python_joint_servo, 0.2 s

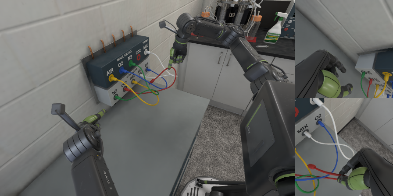R joints 120 62 -93 105 93 -108 134, 452 -315 292, 20 43 -88, 6 -90 -43, 0, tips 15 40 125, 16 54 126, 6 45 63, -11 43 56, -22 42 51. L joints 108 42 -107 83 -57 35 -91, 622 82 284, 5 -96 -27, -77 -21 60, 17, tips 15 -24 124, 15 -69 125, 7 -43 74, -10 -40 66, -21 -39 59. Torso joints 418. Base. Camera 306 371 694, 28 -69 -66, -94 -35 -4
right.servo_j([2.089, 1.080, -1.624, 1.838, 1.627, -1.889, 2.340])
right.gripper.move(0.000)
right.move_thumb(0.015, 0.040, 0.125)
right.move_index(0.016, 0.054, 0.126)
right.move_middle(0.006, 0.045, 0.063)
right.move_ring(-0.011, 0.043, 0.056)
right.move_little(-0.022, 0.042, 0.051)
left.servo_j([1.887, 0.736, -1.863, 1.449, -1.001, 0.603, -1.581])
left.gripper.move(0.017)
left.move_thumb(0.015, -0.024, 0.124)
left.move_index(0.015, -0.069, 0.125)
left.move_middle(0.007, -0.043, 0.074)
left.move_ring(-0.010, -0.040, 0.066)
left.move_little(-0.021, -0.039, 0.059)
torso.move(0.418)
base.move(0.000, 0.000, 0.000)

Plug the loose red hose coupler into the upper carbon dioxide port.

right.servo_j([2.085, 1.130, -1.602, 1.939, 1.603, -1.855, 2.231])
right.move_thumb(0.018, 0.063, 0.116)
right.move_index(0.021, 0.030, 0.116)
right.move_ring(-0.011, 0.043, 0.055)
right.move_little(-0.022, 0.041, 0.051)
left.servo_j([1.887, 0.736, -1.863, 1.450, -1.002, 0.603, -1.580])
left.move_ring(-0.010, -0.041, 0.065)
base.move(0.000, 0.000, 0.001)
